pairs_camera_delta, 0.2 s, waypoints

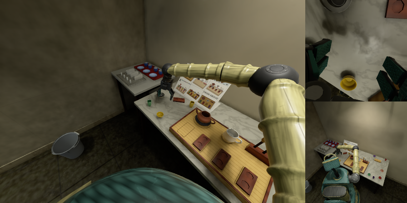R 105 -45 849, 0 75 66, 90 29 -32, 96. Base. Camera 654, 0 -74 -67

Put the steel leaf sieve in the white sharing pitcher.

position x=-11 y=-30 z=+52 rotation rx=+0.7 ry=+0.7 rz=+0.3 | base forward=+0 left=+0 turn_left=+0.0
